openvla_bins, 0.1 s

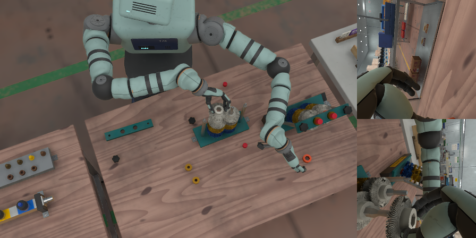R 149 -36 1404, 21 82 53, 96 -27 4, 31, tips 13 21 105, 18 63 106, 3 66 105. L 473 170 1475, 57 15 81, -38 -83 42, 51, tips 13 -8 105, 18 -72 105, 3 -71 105. Base. Camera 1525, -1 -39 -92

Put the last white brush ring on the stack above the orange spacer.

128 128 129 128 128 127 51 128 128 128 128 128 128 128 128 128 134 127 133 128 122 116 163 128 128 128 128 128 128 128 128 128 128 128 128
